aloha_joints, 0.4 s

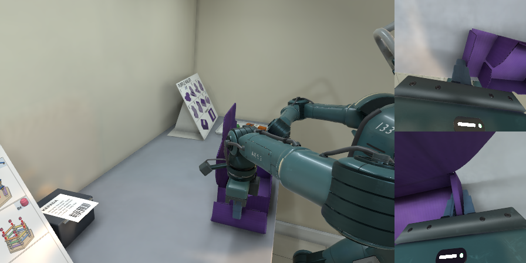R joints 79 41 -89 122 -133 83 -99, 470 -119 21, 55 3 -84, 4 -100 -1, 14. L joints 111 51 -113 111 104 -74 58, 422 195 60, -1 -12 -99, 3 -99 11, 0. Torso joints 254. Base. Camera 356 757 480, 29 -89 -35, -94 -33 5
[1.936, 0.882, -1.969, 1.944, 1.824, -1.298, 1.008, 0.00, 1.381, 0.723, -1.556, 2.136, -2.318, 1.441, -1.727, 0.13, 0.254, 0.000, 0.000, 0.000]

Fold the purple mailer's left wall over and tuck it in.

[1.880, 0.782, -2.038, 1.930, 1.712, -1.268, 1.098, 0.00, 1.357, 0.715, -1.585, 2.129, -2.386, 1.428, -1.702, 0.13, 0.253, 0.000, 0.000, 0.000]
